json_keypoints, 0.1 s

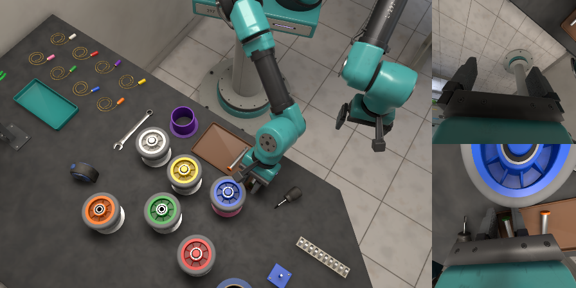R 815 137 45, 40 -17 -90, -38 -92 1, 28. L 642 374 198, 0 0 -100, 0 -100 0, 94. Camera 1170 122 1032, -41 -10 -91, -26 97 1
{"right": {"points": [767.2, 157.8, 152.5, 824.7, 159.2, 44.5, 806.2, 114.9, 44.7]}, "left": {"points": [642.2, 374.4, 318.5, 642.4, 317.5, 198.5, 642.6, 431.3, 198.5]}}

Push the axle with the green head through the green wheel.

{"right": {"points": [767.5, 155.1, 140.5, 824.9, 158.5, 32.5, 807.9, 113.5, 32.7]}, "left": {"points": [642.0, 374.7, 318.5, 642.1, 317.8, 198.5, 642.4, 431.6, 198.5]}}
